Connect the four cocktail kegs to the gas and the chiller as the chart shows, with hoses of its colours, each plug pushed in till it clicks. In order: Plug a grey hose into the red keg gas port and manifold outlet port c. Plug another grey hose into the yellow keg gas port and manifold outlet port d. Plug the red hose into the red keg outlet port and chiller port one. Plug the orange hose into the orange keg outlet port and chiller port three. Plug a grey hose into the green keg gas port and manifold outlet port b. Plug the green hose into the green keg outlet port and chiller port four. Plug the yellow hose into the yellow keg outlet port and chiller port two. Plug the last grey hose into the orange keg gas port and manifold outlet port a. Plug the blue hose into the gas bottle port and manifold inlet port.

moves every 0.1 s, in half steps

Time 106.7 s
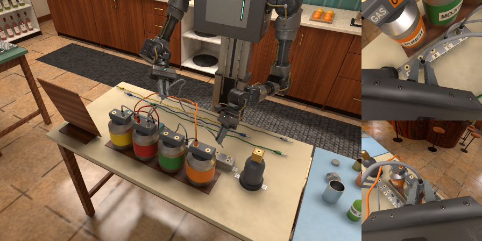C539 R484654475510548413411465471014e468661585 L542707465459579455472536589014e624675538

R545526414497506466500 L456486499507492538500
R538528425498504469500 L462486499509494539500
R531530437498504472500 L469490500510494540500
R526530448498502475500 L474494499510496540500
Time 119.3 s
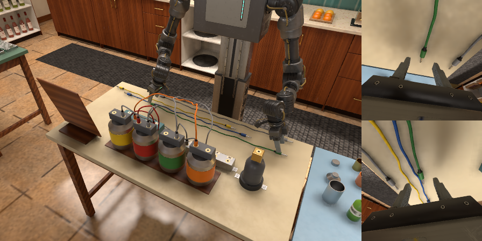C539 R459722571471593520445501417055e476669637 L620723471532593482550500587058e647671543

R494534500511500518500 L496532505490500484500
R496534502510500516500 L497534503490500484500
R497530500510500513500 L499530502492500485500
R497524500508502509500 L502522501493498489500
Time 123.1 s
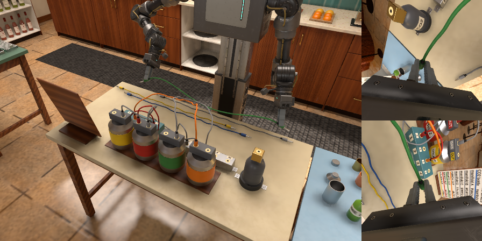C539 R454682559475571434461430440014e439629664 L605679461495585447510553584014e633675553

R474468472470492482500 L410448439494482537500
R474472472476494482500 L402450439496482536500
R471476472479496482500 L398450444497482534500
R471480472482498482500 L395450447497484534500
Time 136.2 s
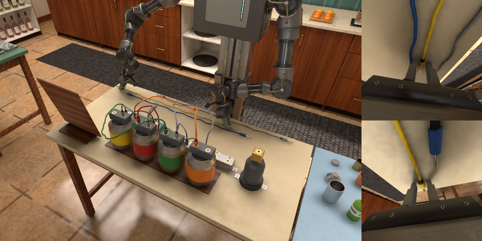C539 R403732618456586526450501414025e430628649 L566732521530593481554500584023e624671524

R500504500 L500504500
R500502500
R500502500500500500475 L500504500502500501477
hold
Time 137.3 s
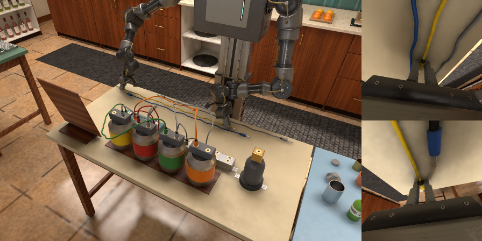C539 R403732618456586526450500414014e430629649 L566733521530593481554500584015e624671524

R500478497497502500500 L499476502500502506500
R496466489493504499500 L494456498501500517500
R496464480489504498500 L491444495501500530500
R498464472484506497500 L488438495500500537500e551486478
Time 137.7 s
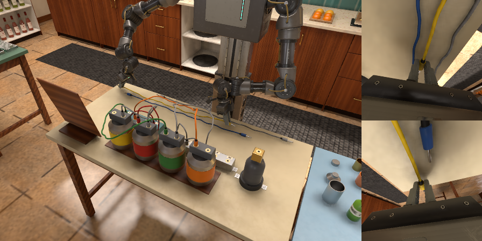C539 R403727616457587523448497415014e429625650 L564725520520596481554505584015e629670522

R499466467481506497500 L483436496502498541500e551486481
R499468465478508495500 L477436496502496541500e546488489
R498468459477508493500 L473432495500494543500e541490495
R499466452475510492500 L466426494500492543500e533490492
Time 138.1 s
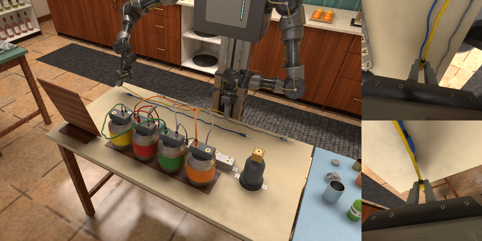C539 R402721609461591513443487419016e427619652 L560712520493598482549519585015e638668519

R502462446474510491500 L460420495500490543500e520490489
R504456434469512490500 L450412494499488541500
R506454426466514487500 L441408492497484540500
R506452416466514484500 L430406493499482538500
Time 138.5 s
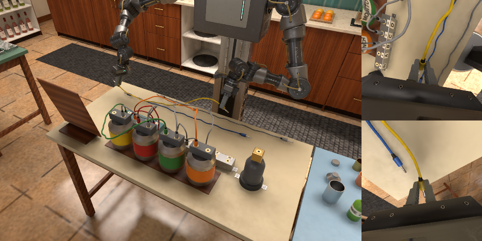C539 R403713597467594497436476427015e425614653 L551696518468593479534532588015e639665515

R510448406465516483500 L421404493497480537500
R514446398466516481500 L411408493497480534500
R516444395466516481500 L404414492497480531500
R517446394466516481500 L400426493498480530500
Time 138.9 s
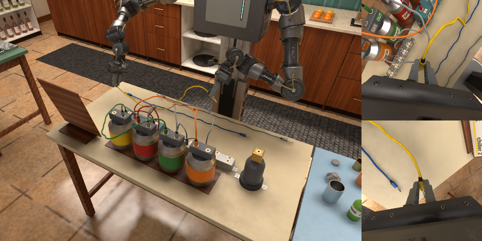C539 R405702578477595478425469441015e423613651 L535678517451583472514539591015e627663506

R519446389464516480500 L397434494498480527500
R521444386466516479500 L393446493496480526500
R524446386467516480500 L390458493498480524500e392458457
R525444382466516479500 L386470492498480524500
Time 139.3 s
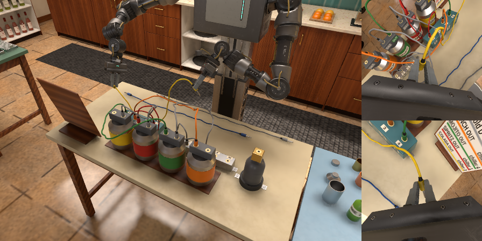C539 R409691556486590459415468458015e423618645 L514666515442572462494542590015e606657498

R525446382466516479500 L386482492499482523500
R524448383467516477500 L387496490499486523500
R527448383469518478500 L384510490500488524500
R525450385469518478500 L387526490503490524500
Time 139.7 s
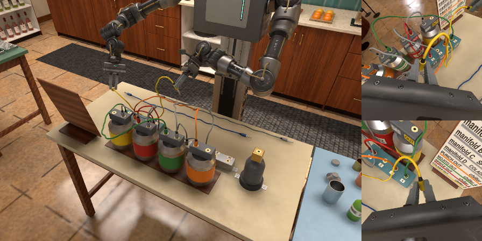C539 R414681532494581441407474474015e424625635 L491665514436562455477541588015e586644490

R525450385466516479500 L389540489506492526500
R524454389467516477500 L393556490511496528500
R523458396469516478500 L400566488514500530500
R521466405471514478500 L411576490517506533500
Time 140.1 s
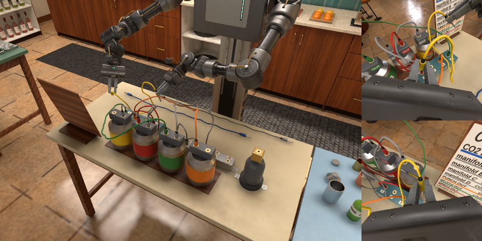C539 R419672510498567426402485490015e427633623 L469675512428553455467530589014e571634491

R518472418474512481500 L425578489521510534500
R515480431479510482500 L440580490524512534500
R513488442482510484500 L451582492525512532500
R511504457486506488500 L464580496520512525500
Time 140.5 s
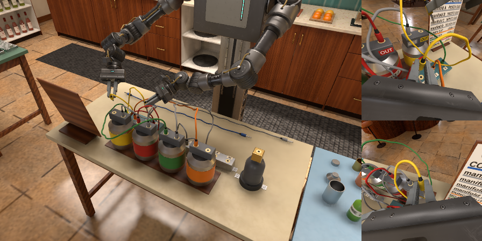C539 R422668496500555417400497498015e432640615 L455690510415541468469509594014e568640499

R506518471491504492500 L479574497516510519500
R503526484 L490560499
R501526496 L500540500
R502518501 L503520500
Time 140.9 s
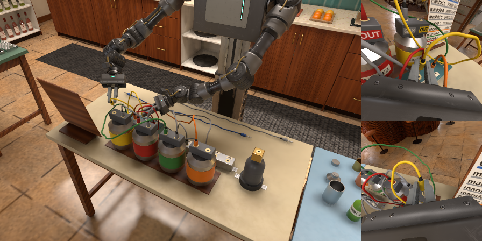C539 R422672492500552414400500500015e435643612 L452702509410536474473500596014e567646508

Le497500503
hold
hold
hold
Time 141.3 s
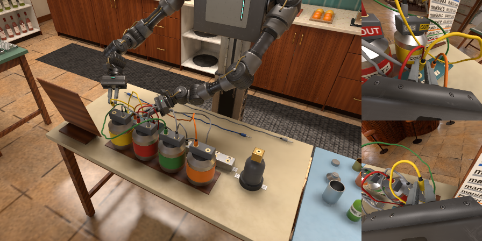C539 R423673492500552415400500500015e435644612 L452703509410536474472500596014e567646508

hold
hold
hold
hold
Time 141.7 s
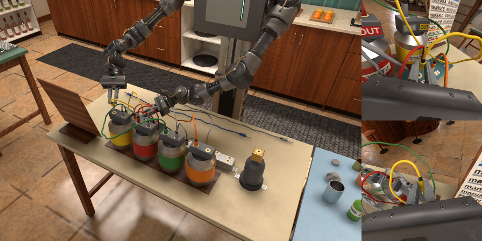C539 R423673492500552415400500500015e435644612 L452703509410536474472500596014e567646508

hold
hold
hold
hold
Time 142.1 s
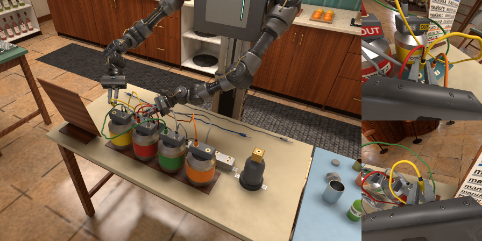C539 R422673492500552415400500500015e435644612 L452703509410536474472500596014e567646508

hold
hold
hold
hold
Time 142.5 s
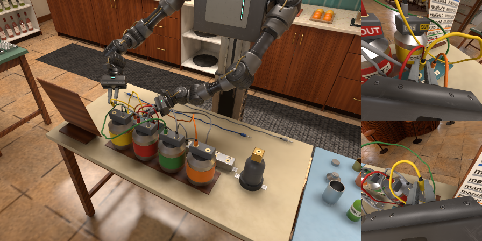C539 R422673492500552415400500500015e435644612 L452703509410536474472500596014e567646508

hold
R501498498490500499500 L502502501
R503498497479500500500 L500504503
R503500497469500500500 L500506503
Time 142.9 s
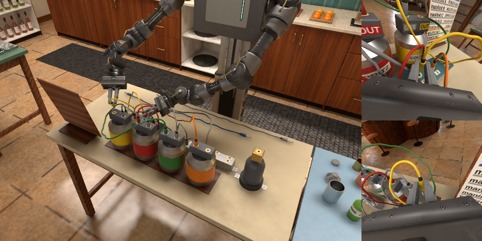C539 R423673492500547412400500500015e437646614 L453703509410536474472500596014e567647508

R500500497465500501500 L499506502
R498502499463502500500 L500510500
R498502499466502500500 L500512500
R501502498472502499500 L501512498
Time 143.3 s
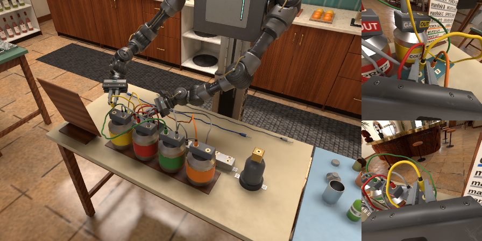C539 R422673491500525403400500500015e443652618 L452705510410536474472500596014e567647510

R501502498479500500500 L502510501
hold
hold
hold
